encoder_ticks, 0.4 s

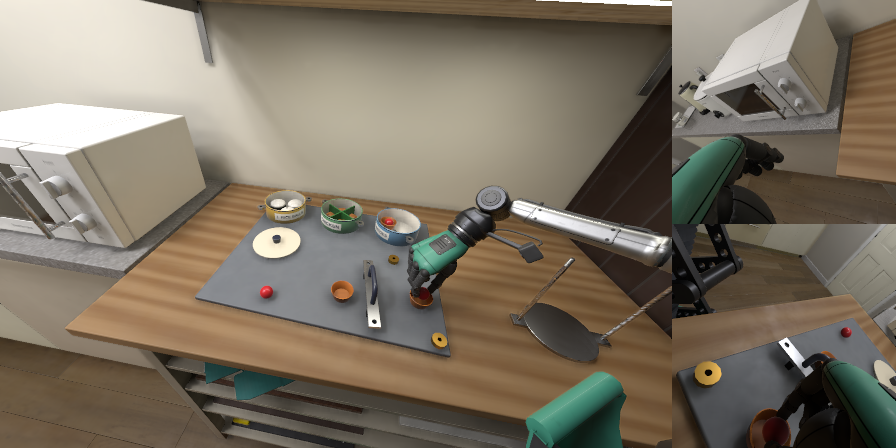R joints 120 93 -121 109 122 -72 -80, 375 -350 53, -1 -1 -100, 6 100 -1, 11, tips 15 28 124, 15 64 126, 6 44 69, -10 41 61, -21 40 56. L joints 100 84 -53 124 84 -97 46, 418 331 313, 0 0 -100, -98 -17 0, 96, tips 15 12 123, 21 -106 124, 4 -106 125, -13 -107 122, -28 -104 102. Torso joints 224. Base. Camera 150 -34 460, 74 -32 -59, -36 -93 5
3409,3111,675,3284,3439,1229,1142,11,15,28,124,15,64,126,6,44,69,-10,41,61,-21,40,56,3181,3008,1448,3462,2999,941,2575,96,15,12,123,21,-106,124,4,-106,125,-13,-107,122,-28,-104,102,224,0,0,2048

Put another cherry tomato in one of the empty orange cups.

3398,3106,668,3279,3439,1245,1133,0,15,33,123,15,59,124,6,44,69,-10,41,61,-21,40,56,3181,3007,1448,3462,2999,940,2575,96,15,12,123,21,-106,124,4,-106,125,-13,-107,122,-28,-104,102,224,0,0,2048
